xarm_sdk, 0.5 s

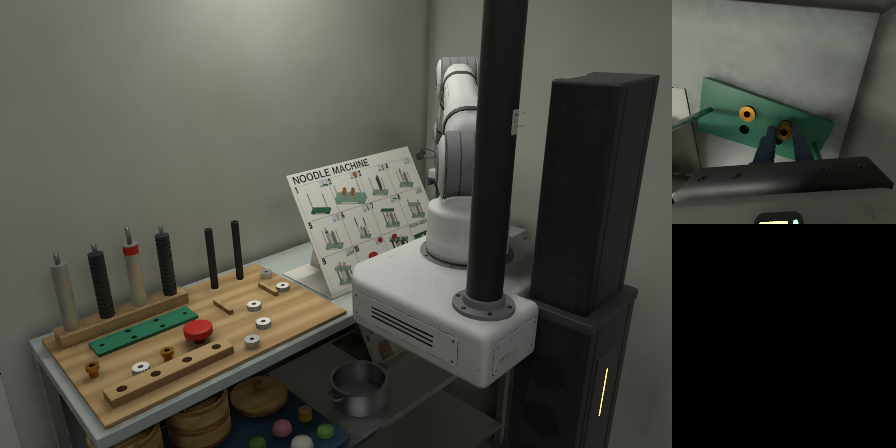R 521 -533 52, 0 3 -100, 17 -99 -3, 22. Base. Camera -465 773 594, 70 -62 -35, -67 -74 -3
arm.set_servo_cartesian([521.2, -532.6, 52.1, -178.4, -0.2, 9.7])
arm.set_gripper_position(168)
base.move(0.0, 0.0, 0.0)

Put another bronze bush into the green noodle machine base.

arm.set_servo_cartesian([521.4, -532.7, 48.1, -178.4, -0.2, 9.7])
arm.set_gripper_position(0)
